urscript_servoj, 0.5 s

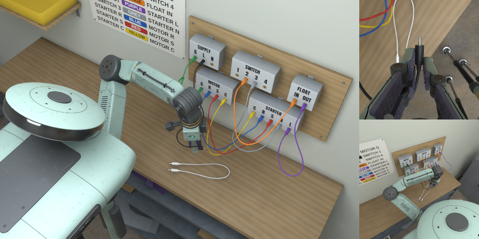R joints -33 115 53 124 -126 -99 -45, 470 -209 264, 9 -7 -99, -84 -53 -4, 10. Torso joints 621. Base. Camera -238 -639 1410, 52 37 -77, 56 -83 -1
servoj([-0.5835, 2.0088, 0.9298, 2.1727, -2.1963, -1.7338, -0.7864])
rq_move(233)
set_torso([0.621])
set_base([0.000, 0.000, 0.0000])

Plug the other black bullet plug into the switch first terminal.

servoj([-0.6293, 2.0510, 0.8038, 1.8775, -2.2721, -1.7803, -1.2929])
rq_move(255)
